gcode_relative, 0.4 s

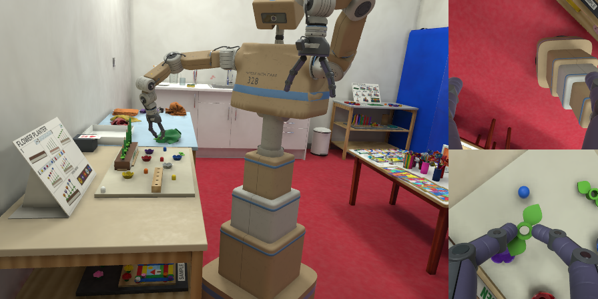R 224 -586 110, -33 -7 -94, -20 98 0, 14, tips 0 -14 147, 0 16 147. L 416 379 475, 0 0 -100, 0 -100 0, 126, tips 0 75 146, 0 -74 147. Base. Camera 1336 860 562, -73 -63 -27, -67 74 5

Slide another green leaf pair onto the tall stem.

T1 G91 G1 X44.2 Y-21.4 Z44.3 A0.3 B-0.1 C20.4 S0.0
T2 G91 G1 X0.3 Y0.3 Z-0.2
